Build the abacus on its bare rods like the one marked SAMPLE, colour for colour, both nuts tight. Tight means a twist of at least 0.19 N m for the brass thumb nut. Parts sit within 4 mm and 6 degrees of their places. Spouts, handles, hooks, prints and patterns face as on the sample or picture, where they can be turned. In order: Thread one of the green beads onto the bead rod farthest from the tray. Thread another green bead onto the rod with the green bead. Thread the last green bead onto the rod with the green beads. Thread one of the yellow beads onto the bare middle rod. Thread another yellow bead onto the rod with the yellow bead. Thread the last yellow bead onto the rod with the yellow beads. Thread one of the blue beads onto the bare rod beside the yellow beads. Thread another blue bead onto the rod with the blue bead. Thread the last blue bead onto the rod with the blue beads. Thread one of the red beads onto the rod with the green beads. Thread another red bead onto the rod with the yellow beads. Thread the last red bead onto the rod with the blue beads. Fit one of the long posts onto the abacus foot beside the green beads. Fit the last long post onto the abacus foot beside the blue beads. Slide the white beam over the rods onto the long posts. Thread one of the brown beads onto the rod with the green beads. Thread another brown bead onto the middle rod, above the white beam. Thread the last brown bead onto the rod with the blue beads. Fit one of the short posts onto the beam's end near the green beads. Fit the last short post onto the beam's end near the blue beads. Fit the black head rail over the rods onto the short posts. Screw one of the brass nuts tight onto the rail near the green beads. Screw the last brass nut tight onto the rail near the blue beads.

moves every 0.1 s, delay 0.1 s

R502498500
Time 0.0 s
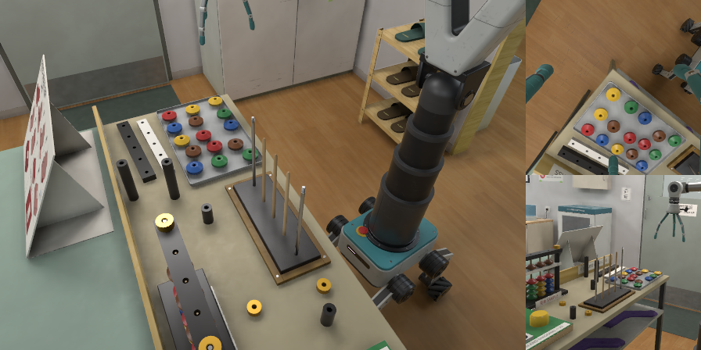C546 R468631534500600500556500417175t500404700i583548700m417548700e541548585

hold
hold
R501499499
R501499499
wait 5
R502501500e500496499
R502509500e500492496
R502518500e499490494
R502525499e497490491
R501526498e496489489
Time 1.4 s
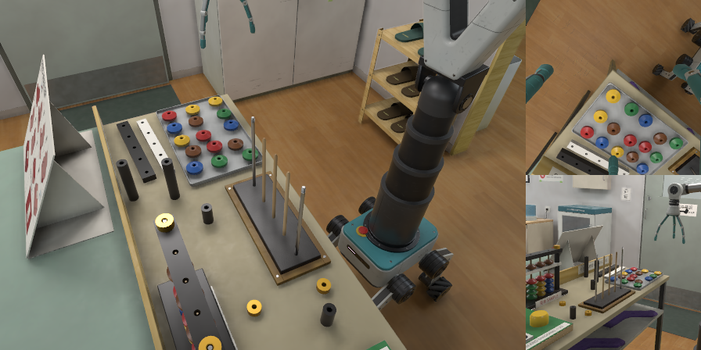C546 R469635534500600500556500417175t500404700i583548700m417548700e541546584

R501522499e497488487
R501514499e498484487
R501505499e499486490
hold
hold
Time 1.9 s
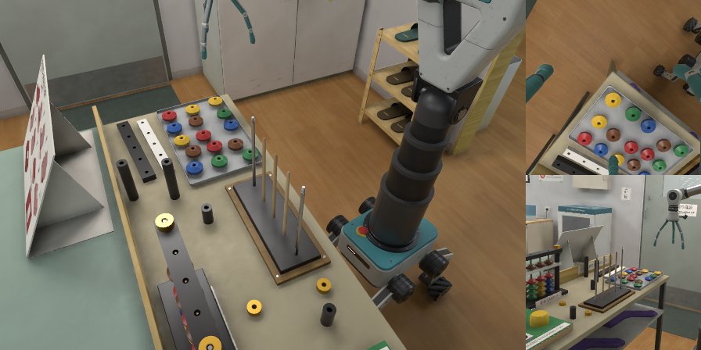C546 R468641534500600500556500417175t500404700i583548700m417548700e540540579

hold
hold
hold
B506503497
B517509491
B531515484
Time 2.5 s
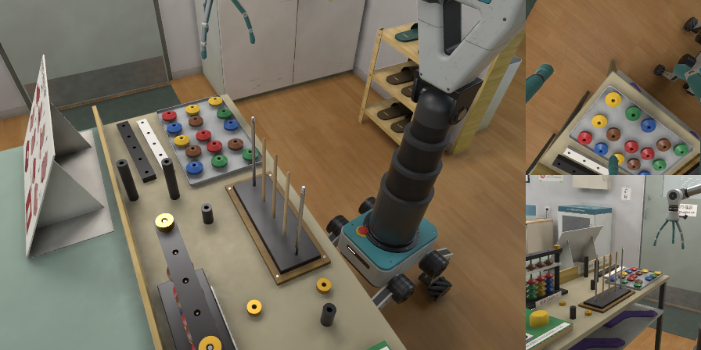C546 R468641534500600500555500417175t500404700i583548700m417548700e540539577

B543521479
B551525475
B555527472
B556526472
B553524474
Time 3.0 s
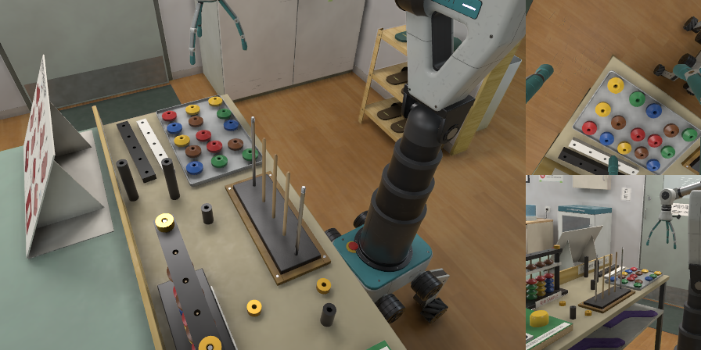C546 R461641522500600500548500412175t500404700i583548700m417548700e536539559

B546521478
B535516483
B522510489
hold
hold
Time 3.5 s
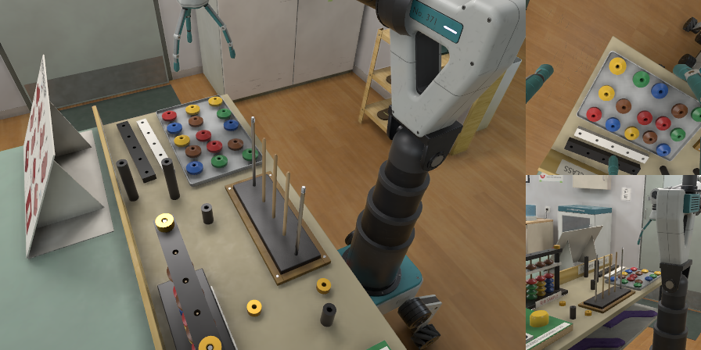C546 R454641514500600500542500409175t500404700i583548700m417548700e532540549

hold
hold
hold
hold
hold
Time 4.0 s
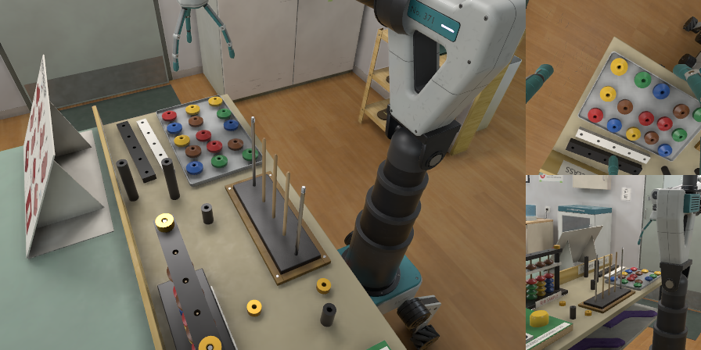C546 R454642515500600500543500410175t500404700i583548700m417548700e532539549

hold
hold
hold
R505492494500496500500t500503500i497499500m503499500
R508487488500491500500t500509500i492496500m508496500
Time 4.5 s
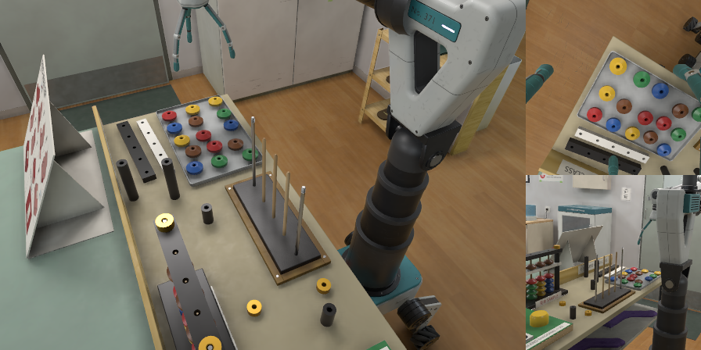C546 R455641515500600500543500410175t500405700i582548700m418548700e532539549

R513488480500484500500t500512500i490494500m510494500
R517494474500479500500t500511500i491494500m509494500
R519503470500476500500t500511500i491494500m509494500
R520509468500474500500t500511500i491495500m509495500
R521513468500474500500t500511500i491495500m509495500
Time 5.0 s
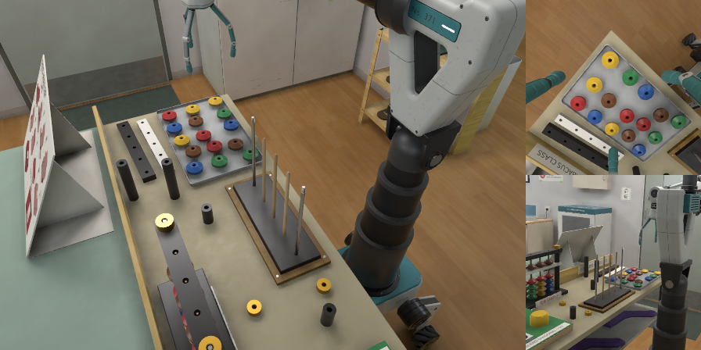C546 R460640505500600500566500424139t500425700i566538700m434538700e533539549

R521515468500474500500t500511500i490495500m510495500
R521516468500474500500t500511500i490495500m510495500
R521517467499474500500t500511500i490494500m510494500
R521517467499474500500t500511500i490494500m510494500
R521517468499474500500t500511500i490494500m510494500
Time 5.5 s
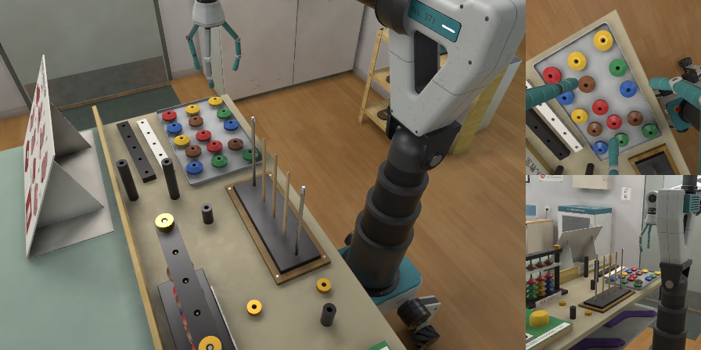C546 R468647493500600500588500452101t500444700i550529700m450529700e530543549

R521517468500474500500t500511500i490494500m510494500
R520517468500474500500t500512500i490494500m510494500
R520517467500474500500t500511500i490494500m510494500
R520516467500474500500t500511498i487492498m513492498
R521516468500474500500t500502500i499499500m501499500
